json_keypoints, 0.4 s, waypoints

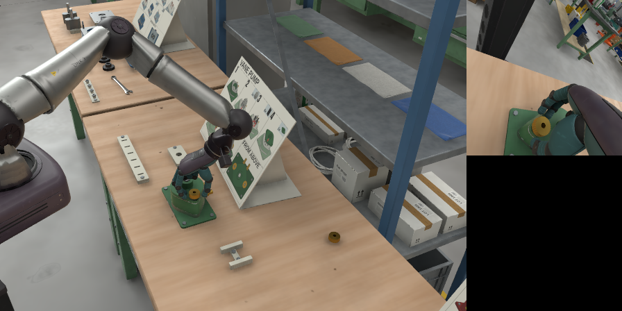R 454 -138 86, 1 0 -100, -66 76 -1, 38, tips 15 20 124, 24 73 125, 7 74 126, -10 40 66, -22 39 60. Base. Camera -226 -866 927, 61 53 -59, 66 -75 1
{"arm": {"points": [453.0, -137.8, 205.8, 472.7, -160.1, 85.9, 434.8, -116.4, 85.6], "thumb": [14.9, 20.4, 124.1], "index": [23.8, 72.9, 125.3], "middle": [6.8, 73.6, 125.6], "ring": [-10.0, 40.3, 65.8], "little": [-21.6, 38.8, 59.8]}, "base": [0.0, 0.0, 0.000]}

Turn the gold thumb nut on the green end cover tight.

{"arm": {"points": [454.2, -138.5, 206.2, 482.7, -134.1, 86.2, 425.8, -143.0, 86.1], "thumb": [14.8, 20.6, 124.1], "index": [24.1, 72.6, 125.3], "middle": [6.8, 72.5, 125.6], "ring": [-10.0, 40.4, 65.4], "little": [-21.4, 38.8, 59.8]}, "base": [0.1, 0.1, 0.000]}
